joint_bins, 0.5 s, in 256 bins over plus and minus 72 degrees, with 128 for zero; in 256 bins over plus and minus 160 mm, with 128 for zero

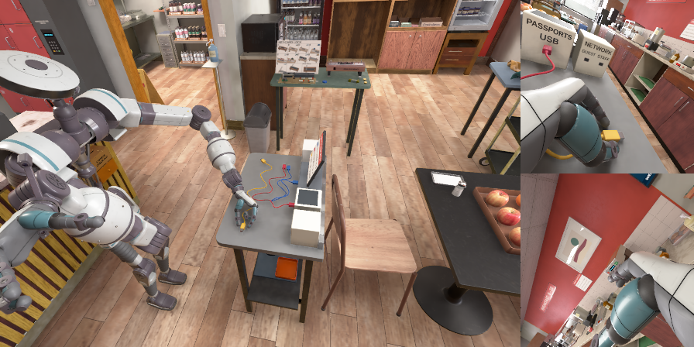R joints 65 1 31 128 -21 -77 66, 606 -568 672, 99 -12 3, -13 -99 5, 119, tips 21 -14 152, 30 130 154, 6 130 155. L joints 68 47 -91 95 40 -6 94, 691 37 15, -4 -83 -56, -100 4 0, 16, tips 23 -33 153, 23 -84 154, 9 -54 92. Torso joints 555. Base. Camera 993 -723 1023, -20 74 -65, 98 21 -6

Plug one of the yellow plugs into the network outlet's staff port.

128 128 128 128 128 128 128 255 128 128 128 128 128 128 128 128 128 129 128 127 128 129 128 128 2 128 119 126 129 137 126 128 128 125 128 128 128 128
